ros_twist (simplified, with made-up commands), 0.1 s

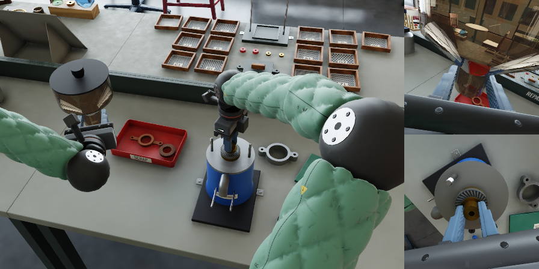R 814 -144 214, 0 0 -100, 98 -22 0, 23. L 669 181 371, 86 48 -16, 49 -87 0, 47. Base. Camera 102 -318 1016, 65 24 -72, 31 -95 -4

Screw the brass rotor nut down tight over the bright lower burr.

right_twist: {linear: {x: -0.003, y: 0.008, z: -0.013}, angular: {x: 0.00, y: 0.00, z: 0.41}}
right_gripper: {position: 0.035}
left_twist: {linear: {x: -0.003, y: 0.003, z: 0.001}, angular: {x: 0.00, y: 0.00, z: 0.00}}
left_gripper: {position: 0.037}
cmd_vel: {linear: {x: 0.000, y: 0.000}, angular: {z: 0.00}}
